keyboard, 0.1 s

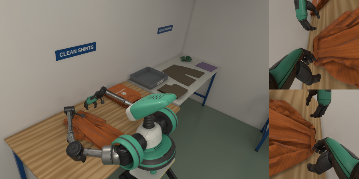R -264 1053 1375, -2 95 30, -95 8 -30, 48, tips 15 15 124, 21 78 125, 4 78 125, -12 78 122, -27 81 109. L -397 1057 1193, -30 95 2, -8 0 -100, 47, tips 15 -15 124, 21 -78 126, 4 -78 125, -12 -78 121, -27 -80 109. Base. Camera 1964, 6 51 86, 99 -11 0

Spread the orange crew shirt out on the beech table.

R> a6 f6 w2 i1 q2 x1 L> a2 f6 w4 e1 j1
